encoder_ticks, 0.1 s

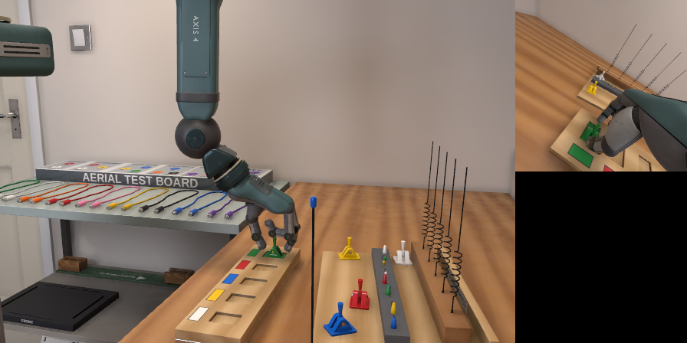R joints 67 72 110 -41 21, 274 -437 45, 22 2 -98, 12 -99 1, 18, tips 15 23 124, 15 70 125, 6 43 73. Torso joints 865. Base. Camera -522 -756 342, 90 40 -19, 40 -92 -1
2810,2865,3303,1577,2281,18,15,23,124,15,70,125,6,43,73,865,0,0,2048

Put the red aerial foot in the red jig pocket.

2811,2839,3324,1582,2281,18,15,23,124,15,70,125,6,43,75,866,0,0,2048
